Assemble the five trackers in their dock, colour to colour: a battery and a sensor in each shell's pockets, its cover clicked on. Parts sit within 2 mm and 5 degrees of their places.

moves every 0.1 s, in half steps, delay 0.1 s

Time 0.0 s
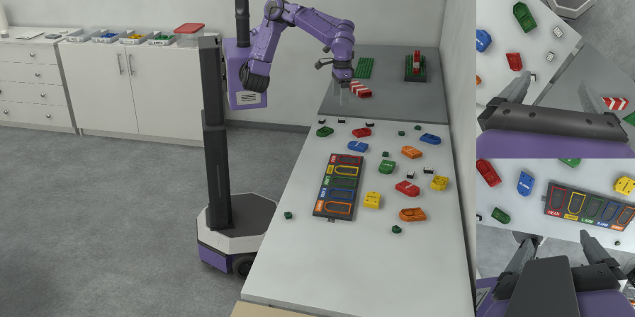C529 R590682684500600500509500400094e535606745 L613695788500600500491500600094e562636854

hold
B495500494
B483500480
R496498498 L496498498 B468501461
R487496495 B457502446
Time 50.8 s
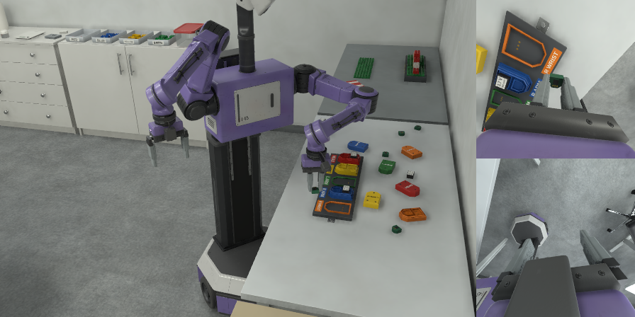C529 R437682578500600500410500456094e474605651 L557733608500600499401500490025e610677671

L579502547502370499500
L575502546500372500500
L567502541500384500500
L558506535502402499500
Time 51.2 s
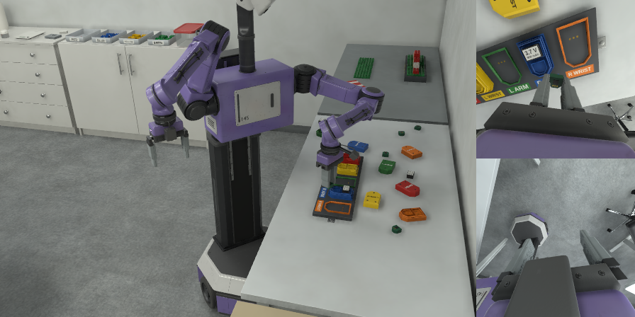C529 R437682578500600500410500456094e474605651 L571733615500600499435499424025e619682682

L540514524502434499500
L524522513502462499500
L508524506
L503520501500494500500
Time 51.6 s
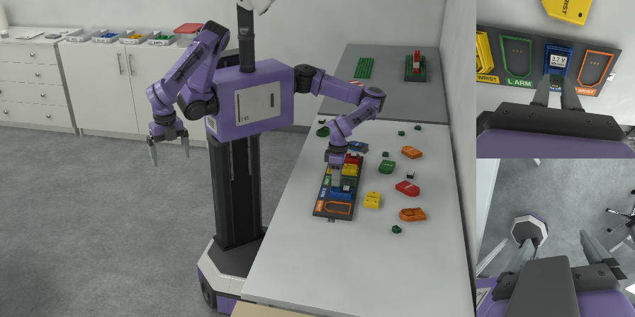C529 R437681579500600500410500456094e474605651 L577736619500600500467500406025e623685690

hold
L500506500
hold
hold
L498506501
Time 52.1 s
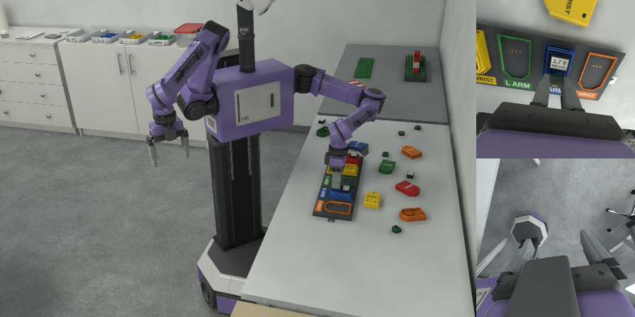C529 R437681579500600500410500456094e474605651 L577738619500600500469500405025e623687690

L498512501
L498516501
L500516500
L500514500
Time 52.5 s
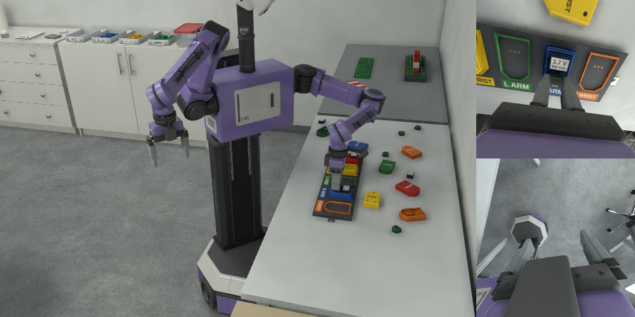C529 R437681579500600500410500456094e474605651 L577740619500600500469500405025e622687690

L500510500500500500510
hold
hold
hold
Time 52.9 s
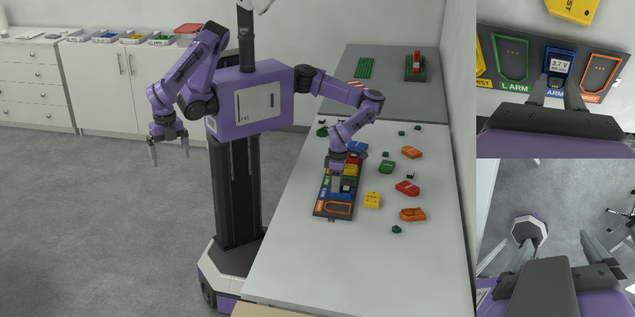C529 R437682579500600500410500456094e474605651 L577741619500600500469500405035e622688690

L500494500
L500470500
L500442500
L498426501
L500426500
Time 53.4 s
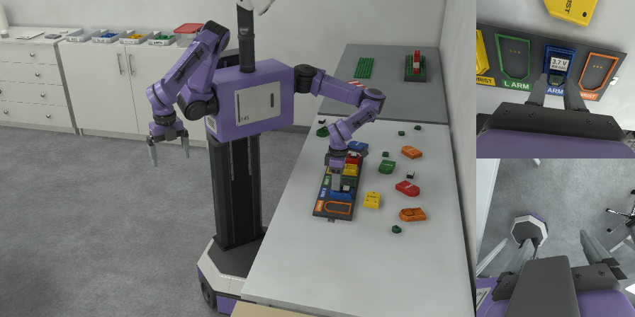C529 R437682578500600500410500456094e474605651 L577736619500600500469500405035e623685690

L500442500
L500460500
L501478502
L500490500
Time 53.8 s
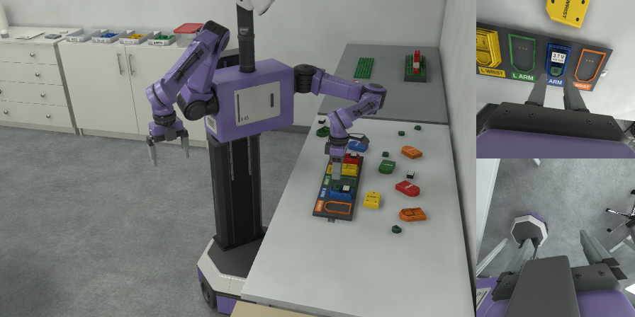C529 R437682579500600500410500456094e474605651 L577727619500600500469500405035e623681689

hold
hold
B501500499
B507500489
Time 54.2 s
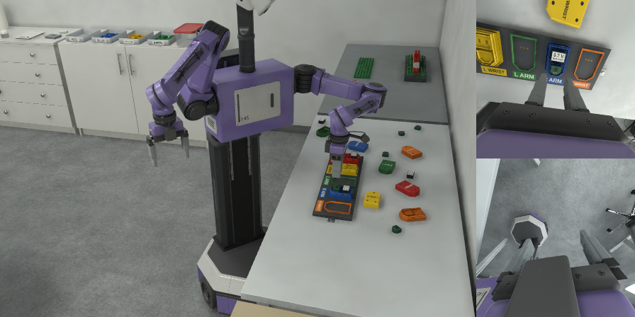C529 R437682579500600500410500456094e474605651 L577726619500600500469500405035e623680689

B518500472
R499502496 L499502496 B529499455
B533498449
B529499456
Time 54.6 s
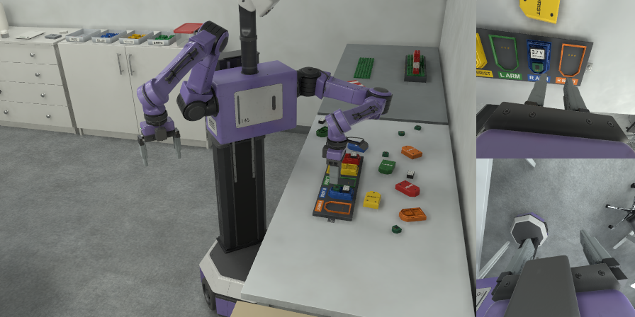C529 R427681576500600500406500466094e472605644 L570726601500600500458500409035e624680665

B518499474
hold
R502492512 L504494512
hold
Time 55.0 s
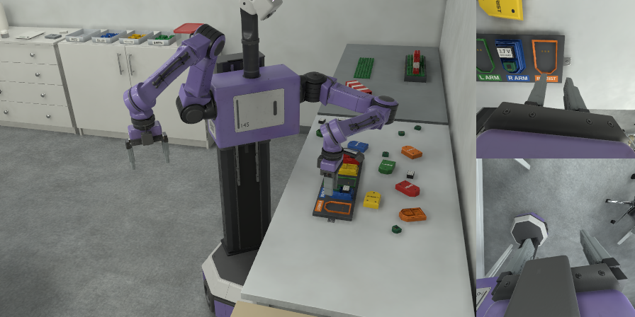C529 R422681576500600500404500471094e470605641 L567726594500600500454500411035e624680655

hold
hold
hold
hold
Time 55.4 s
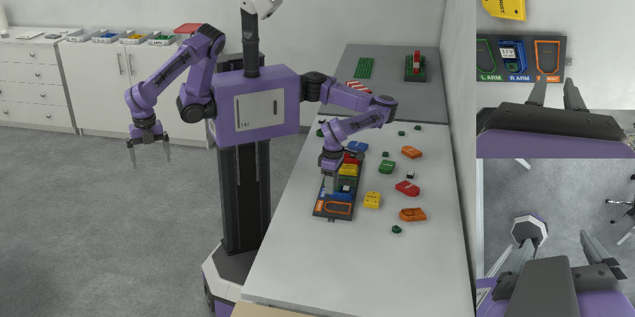C529 R423682575500600500404500471094e471605641 L567726594500600500454500411035e624680655

hold
hold
hold
L510508497500498500500
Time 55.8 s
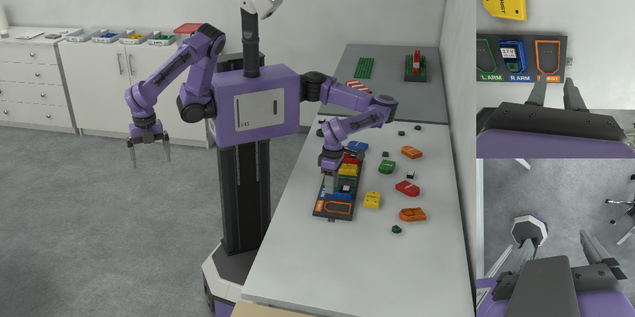C529 R423681576500600500404500471094e471605641 L567726594500600500454500411035e624680655

L528514497500494500500
L570526492500484500500
L612534486500474500531
L652540478500464500500
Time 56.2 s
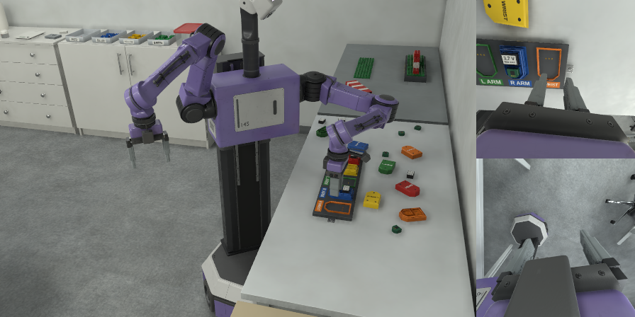C529 R422681576500600500404500471094e471605641 L574728593500600500459500409036e625681657

L672542474500458500500
L685544474500456500500
L688542475499456498500
L686536476499456498500e509510520
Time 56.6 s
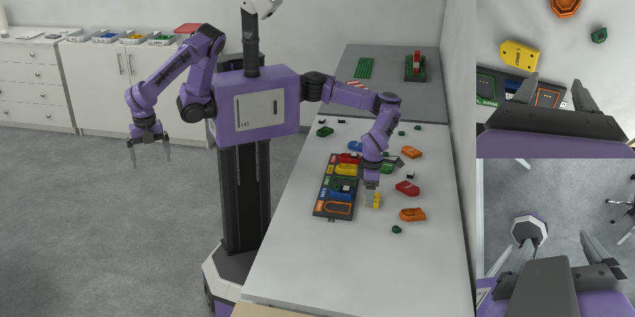C529 R423681576500600500404500471094e471605641 L602736589499600500481500402066e630682667

L675530475499458498500
L642524481499466498500
L602522487499476498500
L557518492499486498500
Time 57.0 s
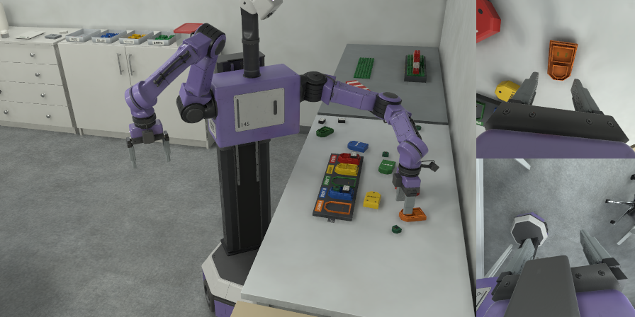C529 R423681576500600500404500471094e471605641 L630741585499600500504500400066e631683669

L525514496
L507508496
hold
L499500498
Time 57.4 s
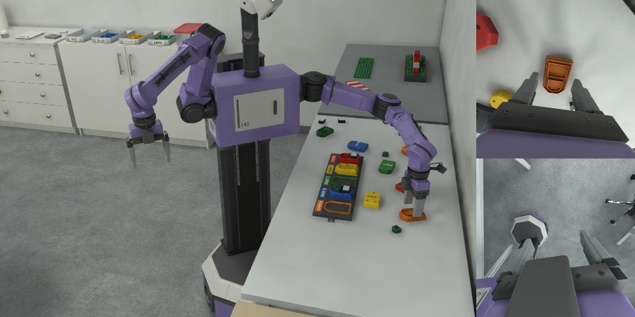C529 R423681576500600500404500471094e471605641 L635743584500600500508500400066e631684668

hold
hold
hold
L500520500
L500538500
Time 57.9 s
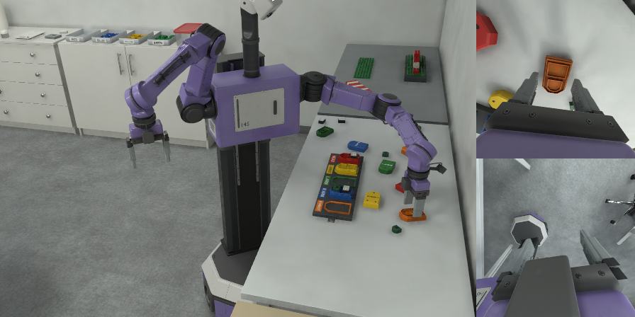C529 R423681576500600500404500471094e471605641 L635743584500600500508500400066e631684668

L498538501
L500524500500500500460
L500508500500500500460
L500504500500500500460
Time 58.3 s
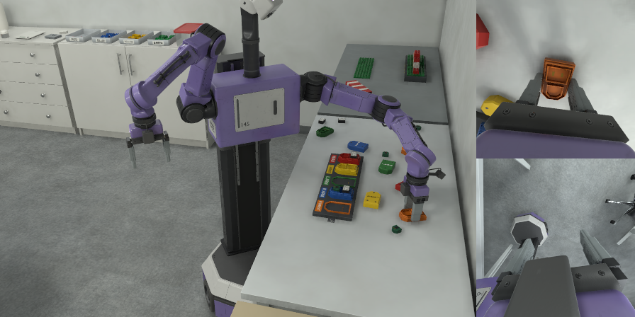C529 R423681576500600500404500471094e471605641 L635748584500600500508500400051e630686668

L500504500500500500490
L500500500500500500490
L500482500500500500490
L496460502
L480446506500504500500
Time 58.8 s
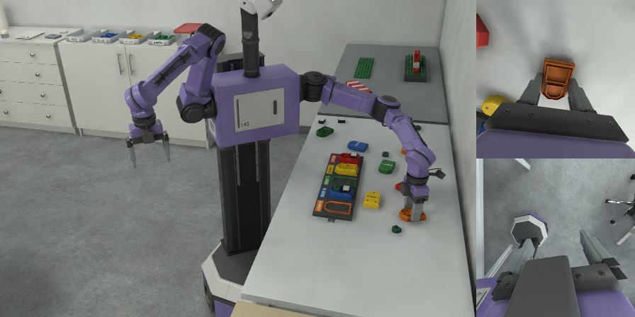C529 R423681576500600500404500471094e471606641 L635748584500600500508500400051e630686668

L456448510500508500500
L413464519500516500500
L374480526500524500500
L342492534503530501500e500510504
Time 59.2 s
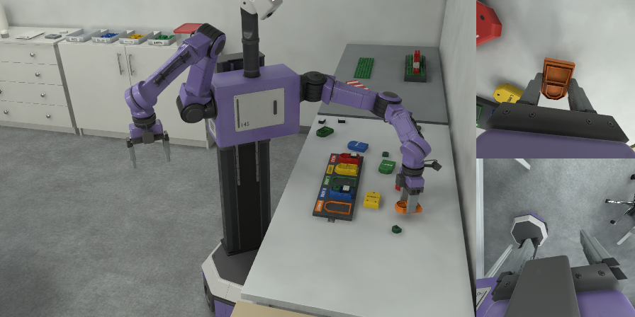C529 R423681576500600500404500471094e471605641 L629740586500600500504500400051e632683670

L326498538503534501500
L319498539501534502500
L321500538501534502500
L336502537501530502500
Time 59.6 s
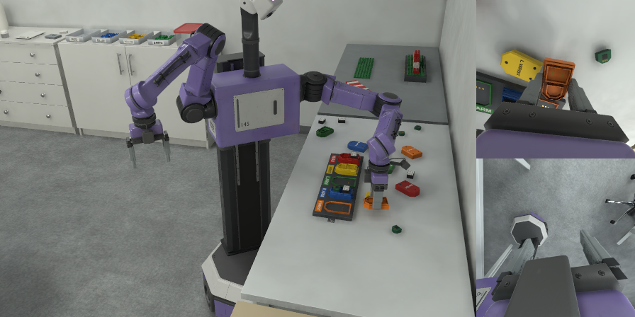C529 R423681576500600500404500471094e471605641 L601739591501600500486500401051e631684669

L362504530501526502500
L407508520501518502500
L445514511
L476516506
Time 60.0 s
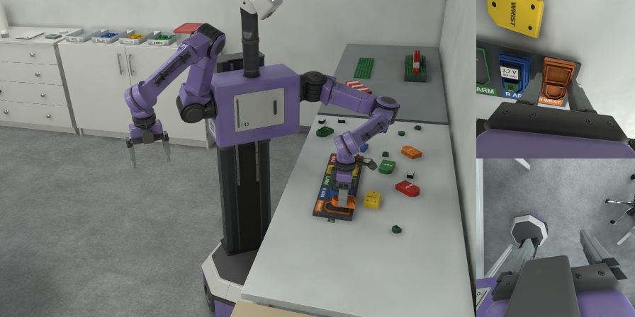C529 R422681576500600500404500471094e471605641 L577739596500600500471500404051e628686663

L492514502500502500500
L498508501
hold
hold
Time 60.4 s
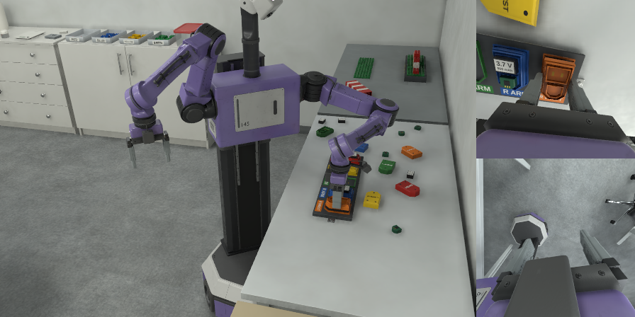C529 R423681576500600500404500471094e471605641 L574742597500600501469501405051e627687662

hold
L498504501
L498510501
L498516501
L500516500
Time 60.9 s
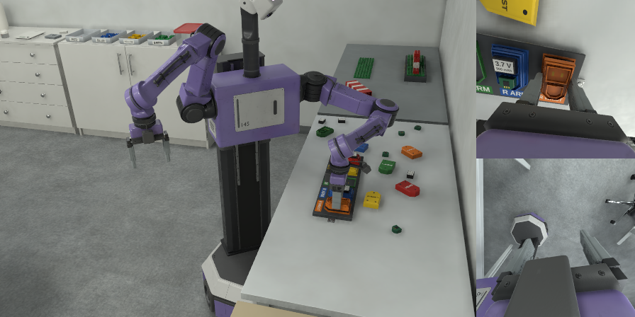C529 R423681576500600500404500471094e471605641 L574742597500600501469501405051e627687662

L500514500
L500510500498500501510
L500508500
hold
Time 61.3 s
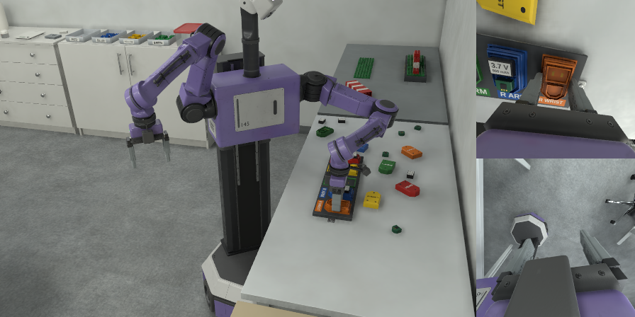C529 R423681576500600500404500471094e471605641 L574745597500600500469500405062e627689662

hold
L501496502
L501476502
L504456503
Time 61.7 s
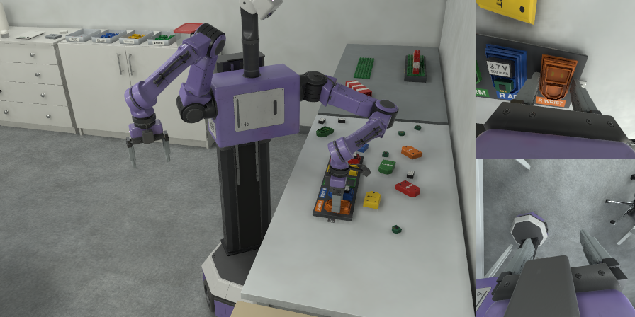C529 R423681576500600500404500471094e471605641 L574745597500600500469500405061e627689663

L517446511500502500500
L539452527500502500487e523478535
L580466553502504499500e541478578
L617480576500506500500e550478620
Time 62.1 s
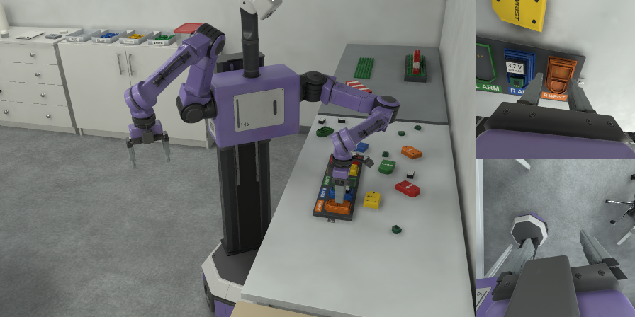C529 R422682576500600500404500471094e471605641 L578737600500600500468500405048e629685665

L648492596502506499500
L661498607500508500500
L667500610502508499500
L667500610502508499500
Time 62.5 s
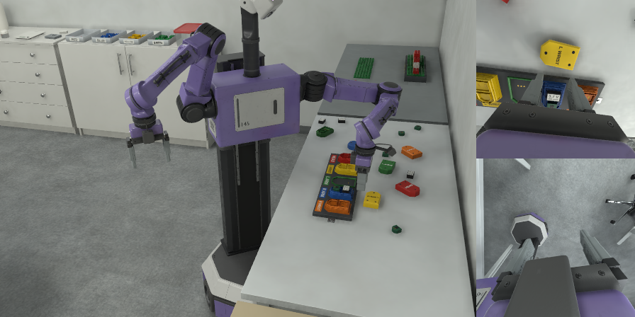C529 R423681576500600500404500471094e470605641 L602735615500600500464500407048e637680688

L667500610502508499500
L667502610500508500500
L666508609500508500500
L660516605500508500500
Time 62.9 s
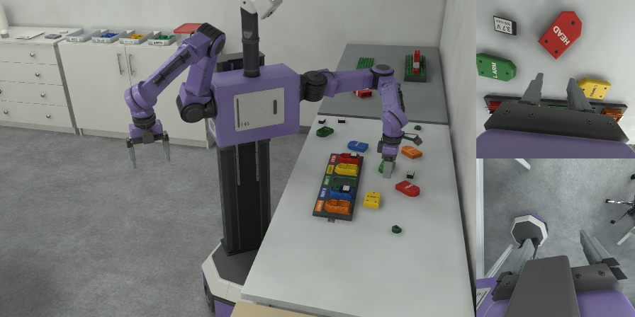C529 R423681576500600500404500471094e471605641 L634736636499600500459500409048e635669719

L636530591
L607538570502504499500
L566536544
L535528522501502497500
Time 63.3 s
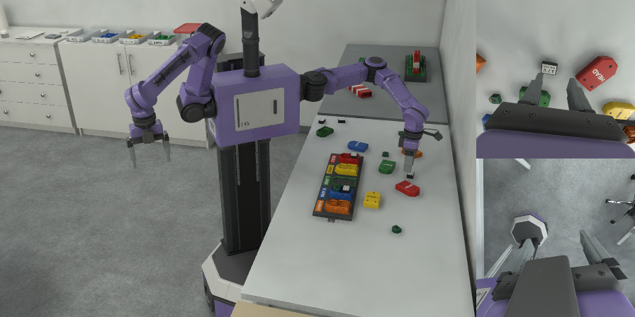C529 R423681576500600500404500471094e471605641 L654741649499600500456500410048e632667728

L511516508
hold
hold
hold
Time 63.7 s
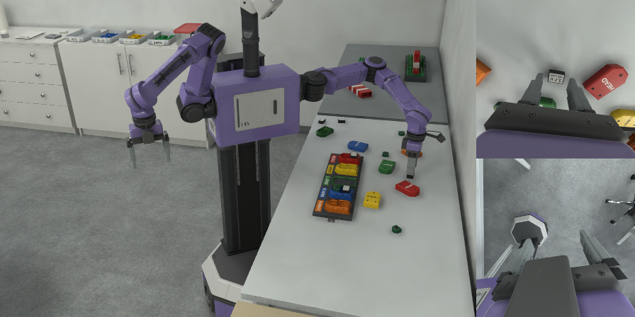C529 R423681576500600500404500471094e471605641 L655743650500600500456500410048e632667728

hold
L500520500
L499538498
L499538498
L499524498500500500460
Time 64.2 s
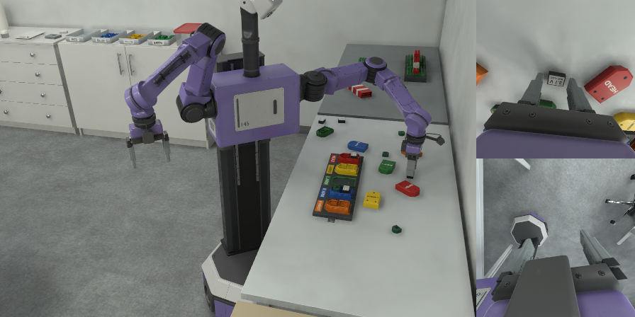C529 R423681576500600500404500471094e471605641 L655747650500600500456500410048e632667727

L500510500500500500460
L500502500500500500460
L500500500500500500490
L500496500500500500490
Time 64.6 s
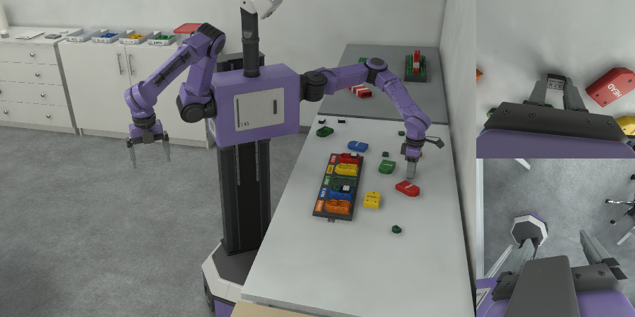C529 R423681576500600500404500471094e471605641 L655749650500600500456500410033e633668726

L500472500500500500490
L499446498500502500500e494486510
L486430491500514500500
L470434482500532500500
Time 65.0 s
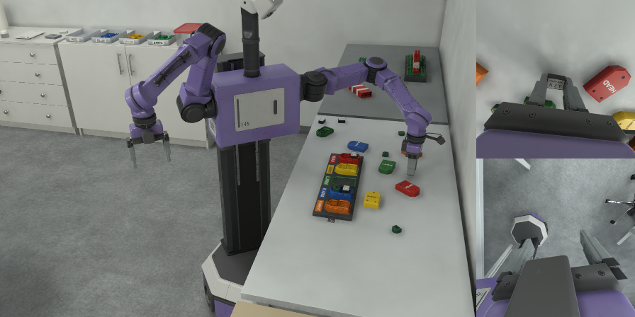C529 R423681576500600500404500471094e471605641 L655743650500600500455500411033e632667727

L445448461500562500500
L423466444500588500500
L402482430500610500500
L391492422501622502500
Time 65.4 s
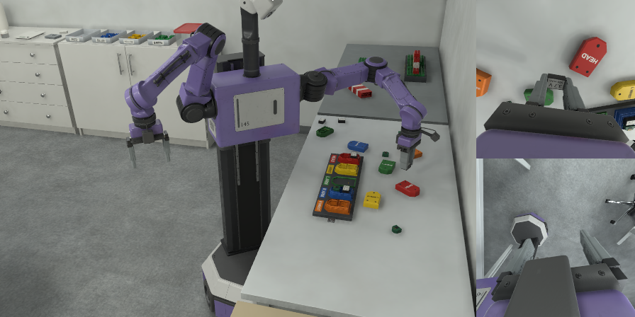C529 R423681576500600500404500471094e471605641 L644735641500600500420500440033e634667724

L387498420500626500500
L385500421500628500500
L385500421500628500500
L385500421500628500500e511540401
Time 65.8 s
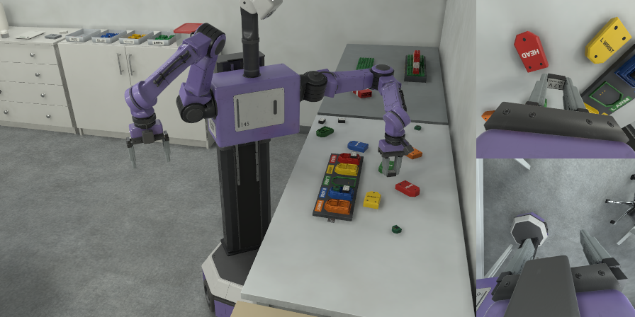C529 R423681576500600500404500471094e471605641 L627735630501600500400501500033e637671714

L385500421501628502500e505542391
L385500421499628503500e497540388
L385498421499628503500
L387498420498630501500
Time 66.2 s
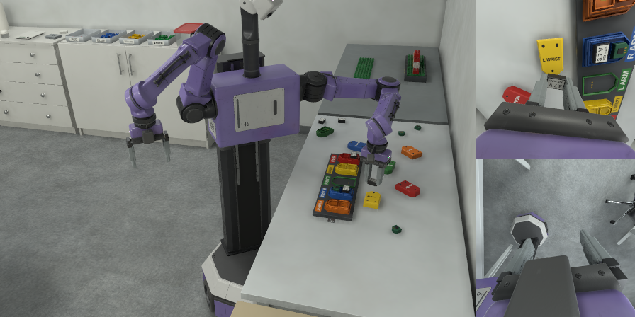C529 R423681576500600500404500471094e471605641 L608735616500600501427500568033e638678696

L387500420498628501500
L388500421498626501500
L399500429500614500500e461506392
L414502441500596500500e461504410
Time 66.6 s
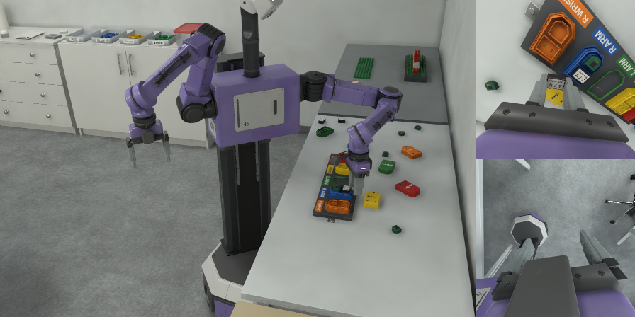C529 R423681576500600500404500471094e471605641 L586735601500600500501500600033e633681671

L441508461498566501500e471506441
L467512477498538501500e483504468
L486514491e494502489
L496512497500506500500e498502496
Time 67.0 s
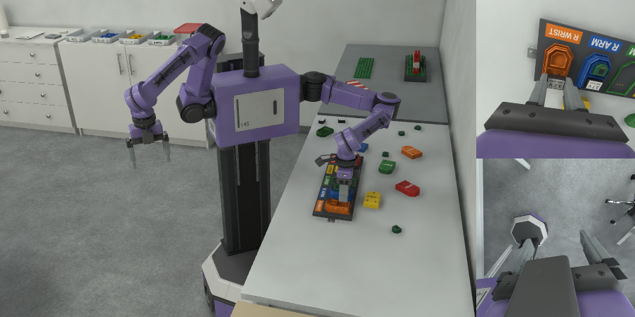C529 R423682576500600500404500471094e471605641 L579736596500600500530500595033e629681664

L500510500
hold
hold
hold
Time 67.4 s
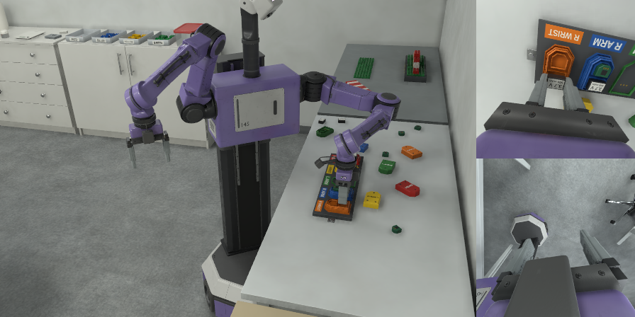C529 R423681576500600500404500471094e471606641 L579738596500600500531500595033e629682663

L499506503
L499514503
L499522503
L500526500
L500528500
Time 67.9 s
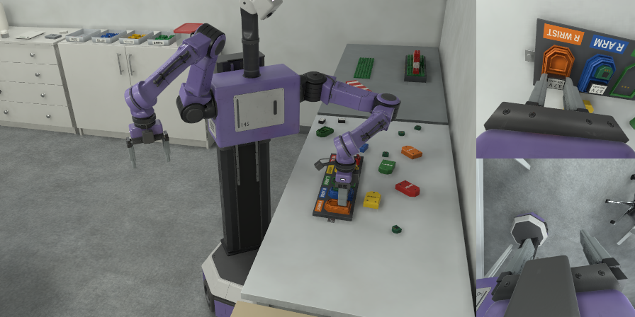C529 R423681576500600500404500471094e471605641 L579741596500600500531500595033e628683663

L500526500
L500526500
L500524500
L500508500500500500500
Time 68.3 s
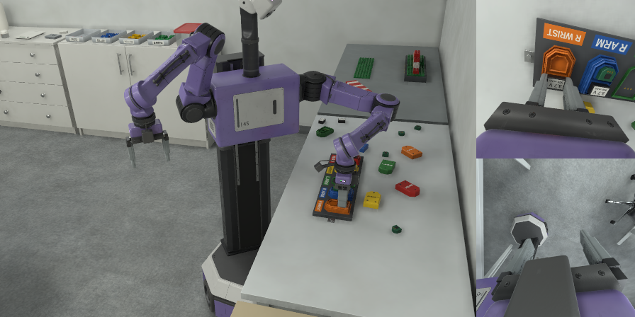C529 R422681576500600500404500471094e471605641 L579741596500600500531500595033e628683663

L500494500
L500490500
hold
hold
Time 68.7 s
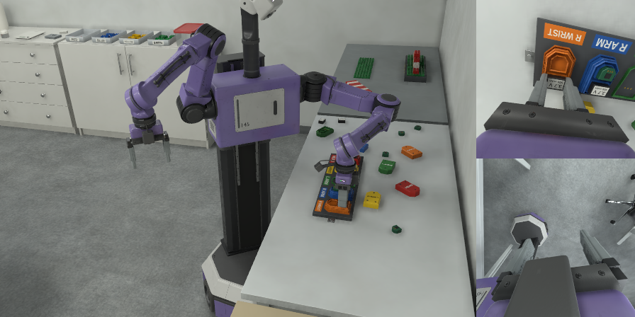C529 R423682575500600500404500471094e471606641 L579741596500600500531500595033e629683663

hold
hold
hold
L501504502
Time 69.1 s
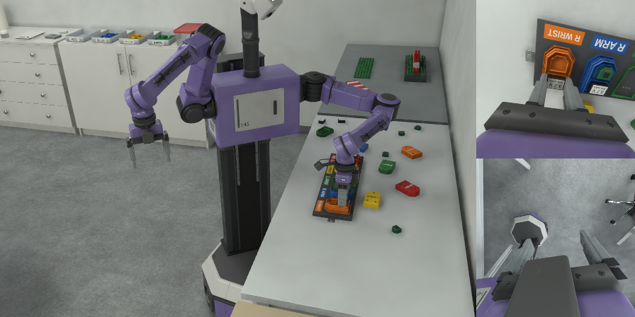C529 R423681576500600500404500471094e471606641 L579740596500600500531500595033e629682663

L501508502
L501508502
L500506500500500500510
hold
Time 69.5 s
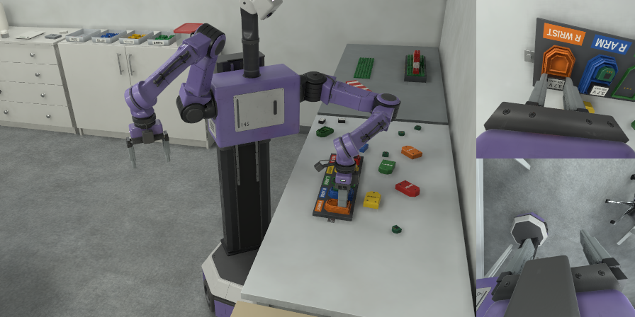C529 R423681576500600500404500471094e471605641 L579741596500600500531500595033e629683663

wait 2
L500498500
L500484500
L504468498500498500500
L518462486500490500500
